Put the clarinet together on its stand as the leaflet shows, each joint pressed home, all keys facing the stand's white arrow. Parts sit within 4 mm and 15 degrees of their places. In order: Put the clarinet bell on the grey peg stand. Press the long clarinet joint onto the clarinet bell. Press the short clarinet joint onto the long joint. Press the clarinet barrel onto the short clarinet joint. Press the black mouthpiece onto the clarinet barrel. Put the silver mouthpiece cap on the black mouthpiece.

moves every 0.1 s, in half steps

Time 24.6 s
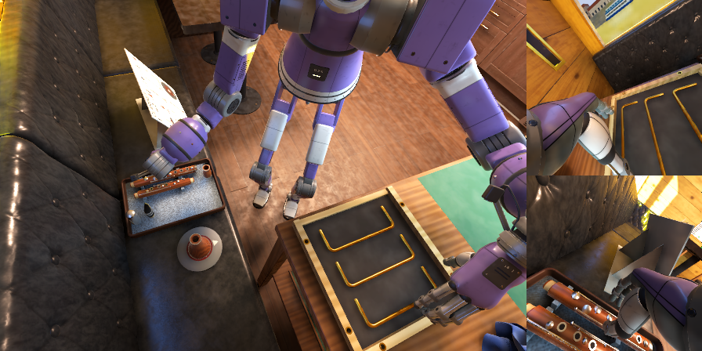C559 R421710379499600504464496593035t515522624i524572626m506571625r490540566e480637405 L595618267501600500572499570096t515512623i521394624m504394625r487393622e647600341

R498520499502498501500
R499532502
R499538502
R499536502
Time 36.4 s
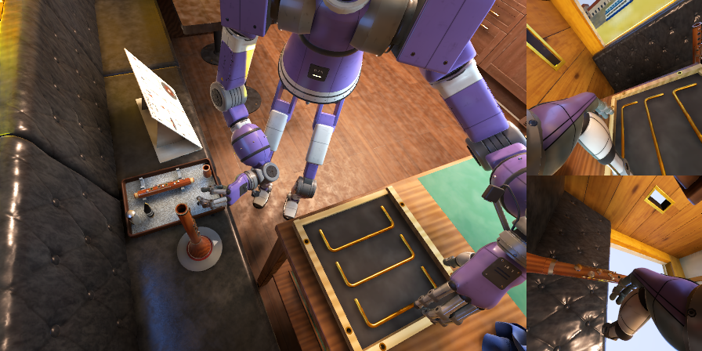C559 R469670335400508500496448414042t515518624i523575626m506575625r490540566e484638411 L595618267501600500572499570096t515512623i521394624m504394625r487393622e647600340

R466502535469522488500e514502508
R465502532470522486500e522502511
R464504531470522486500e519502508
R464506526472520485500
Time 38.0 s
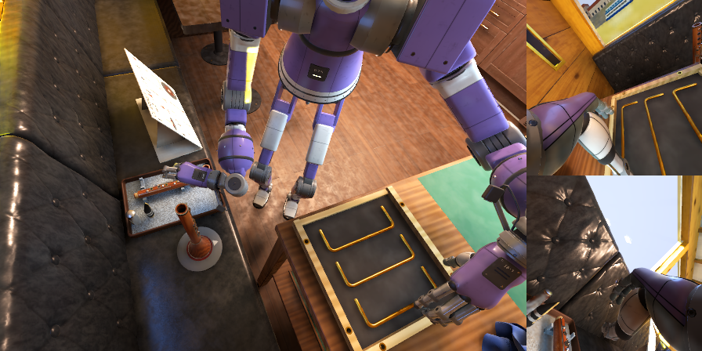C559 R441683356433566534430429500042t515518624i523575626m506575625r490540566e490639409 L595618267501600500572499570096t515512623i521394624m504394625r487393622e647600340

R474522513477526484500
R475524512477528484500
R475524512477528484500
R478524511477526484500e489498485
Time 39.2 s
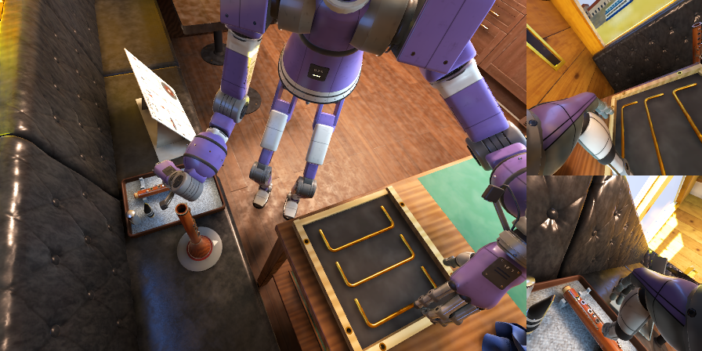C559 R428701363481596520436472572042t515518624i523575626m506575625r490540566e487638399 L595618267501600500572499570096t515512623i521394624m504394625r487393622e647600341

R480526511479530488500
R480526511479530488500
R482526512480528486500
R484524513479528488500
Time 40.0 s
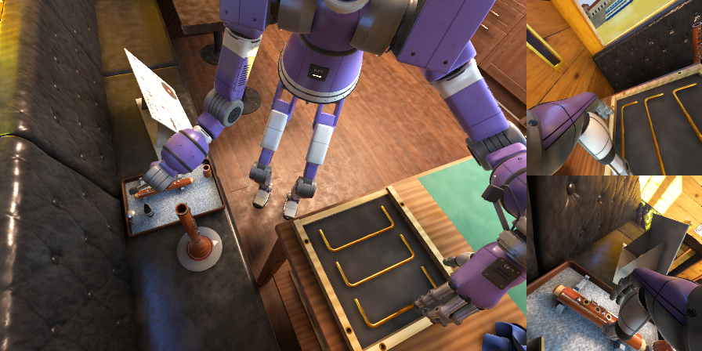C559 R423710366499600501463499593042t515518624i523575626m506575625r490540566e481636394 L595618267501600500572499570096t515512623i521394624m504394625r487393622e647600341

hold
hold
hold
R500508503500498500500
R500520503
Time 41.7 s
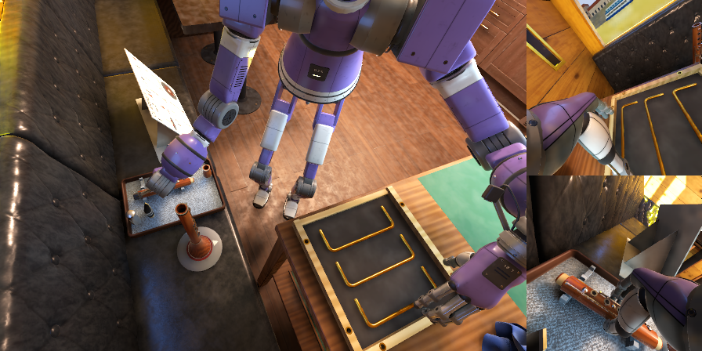C559 R423720366500600500463500593027t515524625i523566626m507565626r490540566e478634389 L595618267501600500572499570096t515512623i521394624m504394625r487393622e647600340

Rt502526492i498484495m499488494r500500497
Rt504537485i498480493m499484492
R500498500i498482493m499485493r500500497
R500492500t504536485i497481493m499484493r500500497
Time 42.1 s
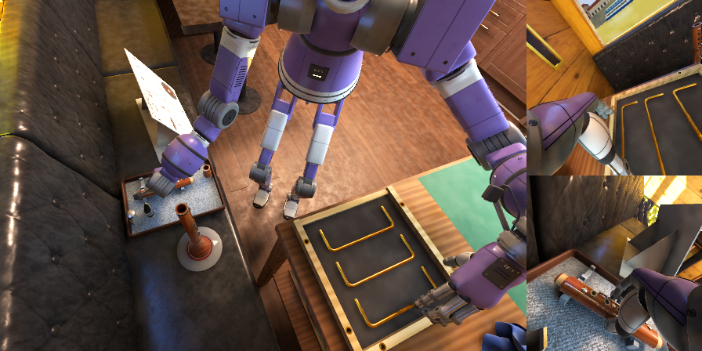C559 R423720366500600500463500593023t515526624i524564625m507564625r490541562e478634389 L595618267501600500572499570096t515512623i521394624m504394625r487393622e647600340

R500482500503498500500
R498470499504494501500r500500497
R495456497507488500500
R489446495513482502500i498480493r500501497
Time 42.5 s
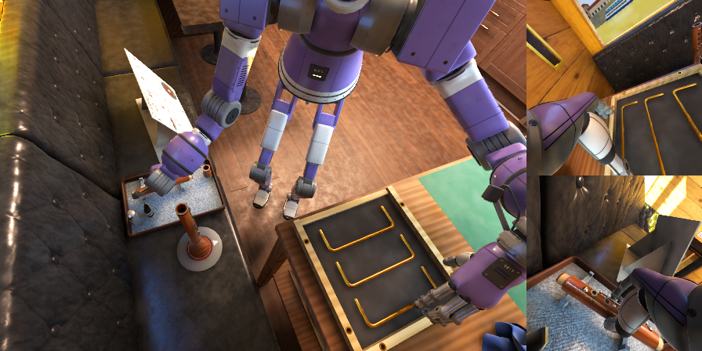C559 R423713366500600504457496590023t515526624i523564626m506564625r490541559e480636392 L595618267501600500572499570096t515512623i521394624m504394625r487393622e647600340

R484442491517476504500
R484444488521472505500
R482444487523470506500r500501498
R482444487521470505500
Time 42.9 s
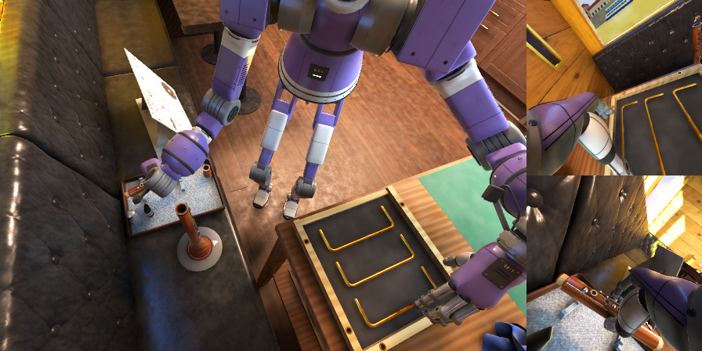C559 R419701364493598518440481578023t515527624i524564626m506564625r490542557e479636394 L595618267501600500572499570096t515512623i521394624m504394625r487393622e647600340

R482442487523468506500e485500518
R485442487523468506500e482498519
R487442484521468508500
R487444484520468507500
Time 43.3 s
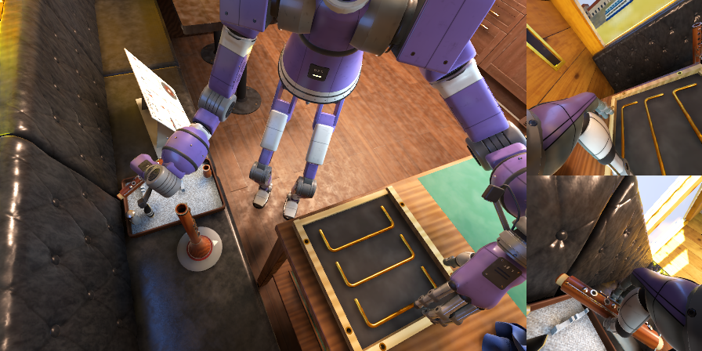C559 R415688361482594531425467557023t515526624i524564626m506564625r490542556e476636398 L595618267501600500572499570096t515512623i521394624m504394625r487393622e647600340

R489444485521468508500
R492444484521470508500
R491444481520470509500e501502513
R492442480520468509500e515506510
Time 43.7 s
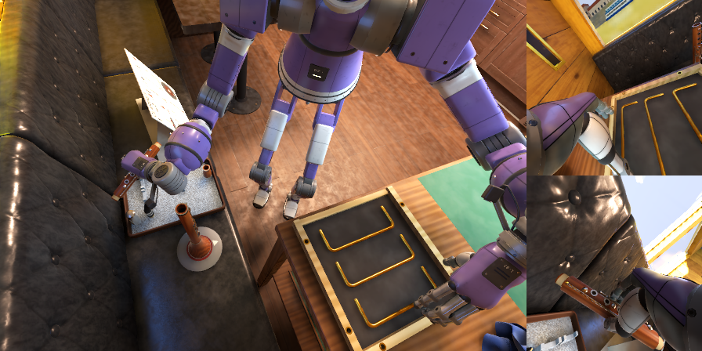C559 R412676358469587539417455533023t515526624i524564626m506564625r490542556e474635401 L595619267501600500572499570096t515512623i521394624m504394625r487393622e647600340

R495442482520470509500e514506512
R497442480522468511500e512504514
R498444479522468511500e505502518
R501442478519470511500
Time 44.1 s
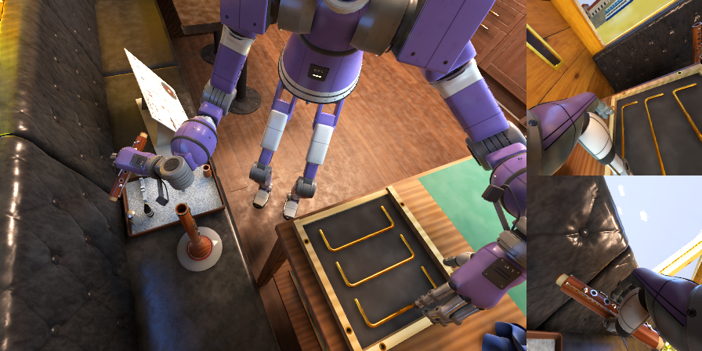C559 R411663354453577543416446505023t515526624i524564626m506564625r490542556e477636404 L595618267501600500572499570096t515512623i521394624m504394625r487393622e647600340

R501442478521470512500
R505444476521470512500
R506444475521470512500
R510446475521470512500
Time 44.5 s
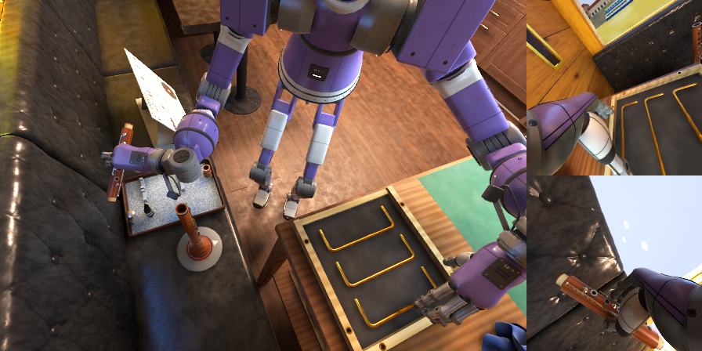C559 R412650348437566541423440478023t515526624i524564626m506564625r490542556e472635409 L595618267501600500572499570096t515512623i521394624m504394625r487393622e647600340

R511446474521470512500
R514446473520470514500
R515446472521470515500
R518448471522472513500
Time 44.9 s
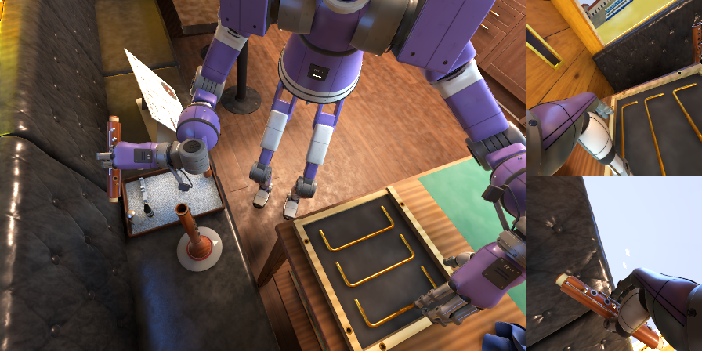C559 R414638342422552535437438452023t515526624i524564626m506564625r490542556e467633413 L595618267501600500572499570096t515512623i521394624m504394625r487393622e647600340

R518450471522472513500e468484511
R521450471521472515500e466482510
R524450470521472515500
R526450470521472515500
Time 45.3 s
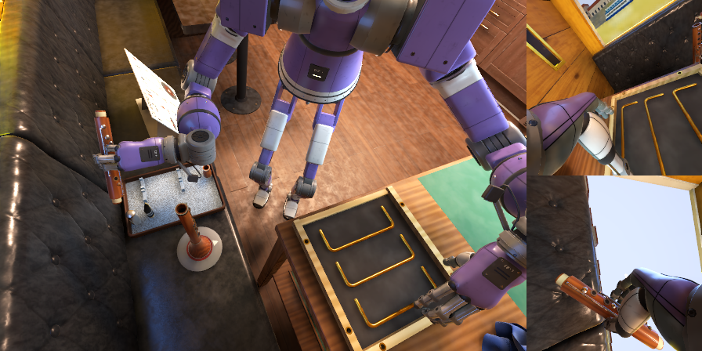C559 R419627335411538525456442431023t515526624i524564626m506564625r490542556e461629414 L595618267501600500572499570096t515512623i521394624m504394625r487393622e647600340

R526454470521474515500
R530456468521474515500
R530456468524472515500
R532456469524474515500
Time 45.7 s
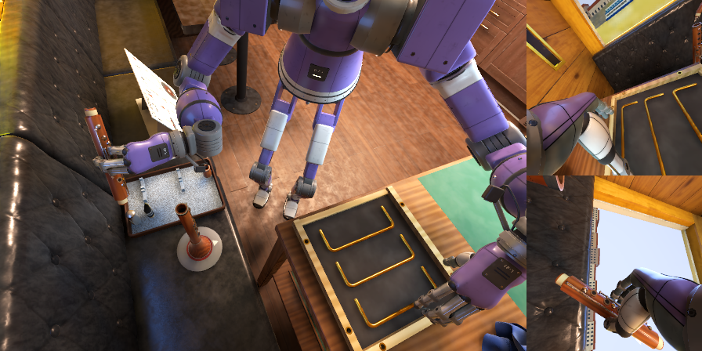C559 R425617328404524511478452415023t515526624i524564626m506564625r490542556e456626415 L595619267501600500572499570096t515512623i521394624m504394625r487393622e647600340

R535458468524474515500
R539462466523474516500e474482489
R540464467525474517500e473482486
R542466468526474516500e478484482
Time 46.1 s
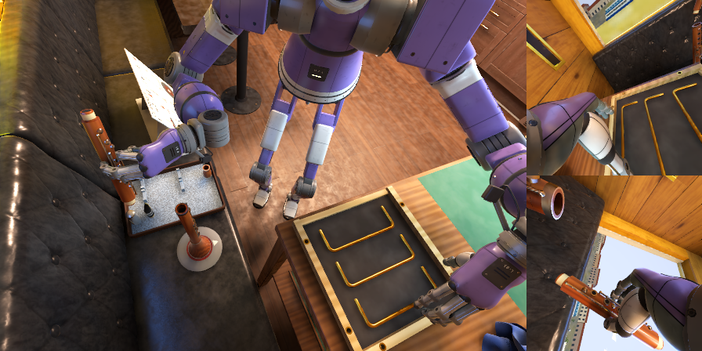C559 R434608320401512496500467406023t515526624i524564626m506564625r490542556e451623412 L595619267501600500572499570096t515512623i521394624m504394625r487393622e647600340

R546470469524476515500e484488481
R549472469526476516500
R552478468528476515500
R552484471527476514500
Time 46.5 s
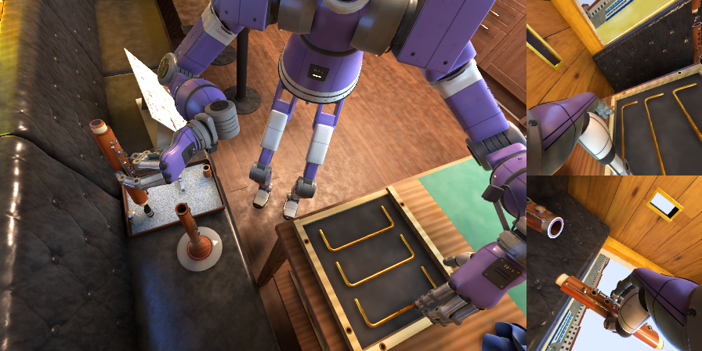C559 R444603313402503480520487403023t515527624i524564626m506564625r490542556e448621407 L595618267501600500572499570096t515512623i521394624m504394625r487393622e647600340

R556486473527476514500
R557492474527478514500
R559498475527478514500
R559504478528478512500e500496466
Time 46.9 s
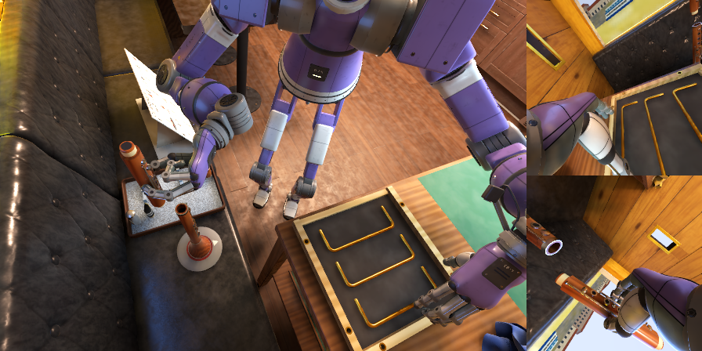C559 R457602307407498464536509407023t515527624i524564626m506564625r490542556e448621401 L595619267501600500572499570096t515512623i521394624m504394625r487393622e647600340

R557510482528478512500
R550518484526480511500
R540524489521484508500t503535485i497479492r500501500
R523522492514490505500
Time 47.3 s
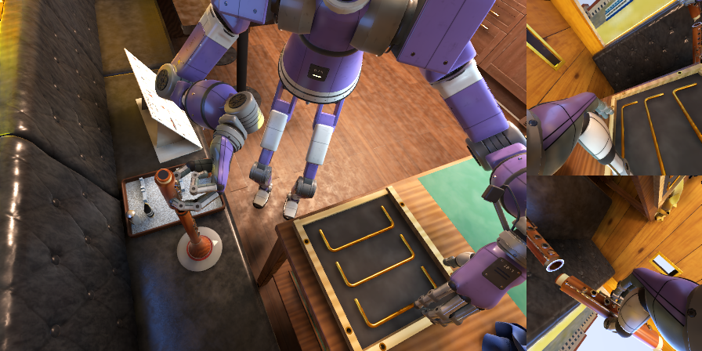C559 R467606304412499452546528416023t515527624i524564626m506564625r490543556e449620396 L595619267501600500572499570096t515512623i521394624m504394625r487393622e647600340

R512516496508494503500
R506508499
hold
hold
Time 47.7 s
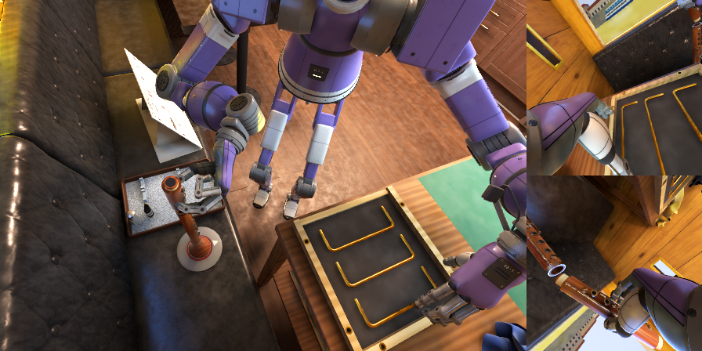C559 R468608303413499450547530417023t515527624i524564626m506565625r490543556e449621395 L595618267501600500572499570096t515512623i521394624m504394625r487393622e647600340

R499506504500498497500
R498512506501496496500
R499512504
R500510500
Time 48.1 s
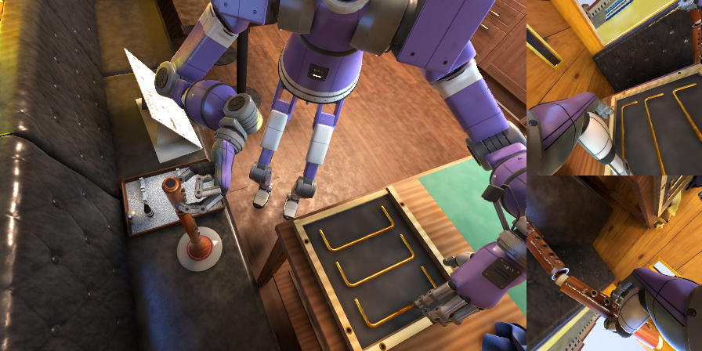C559 R468610304414501449549529418023t515527624i524564626m506565625r490543556e449620398 L595618267501600500572499570096t515512623i521394624m504394625r487393622e647600340

R502508497
R505504493
R506500492
R503500492498500499500
